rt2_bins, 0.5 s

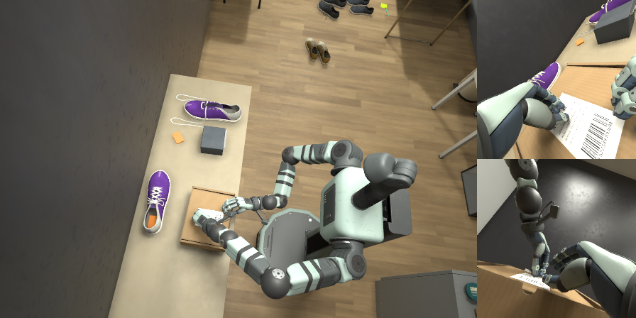R 513 45 1021, 78 51 -35, 51 -19 84, 19, tips 13 23 105, 18 55 105, 4 55 105, -10 56 102. L 608 74 1006, -5 -20 -98, -89 44 -4, 9, tips 13 -29 105, 17 -50 105, 4 -51 105, -11 -51 102. Base. Camera 539 381 2364, -3 -40 -91, -99 -13 9

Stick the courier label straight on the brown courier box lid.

0 144 83 119 128 128 128 195 128 128 128 128 128 128 128 128 128 128 128 128 128 127 128 128 128 128 226 128 128 128 128 128 128 128 129 127 128 129 128 128 128 128
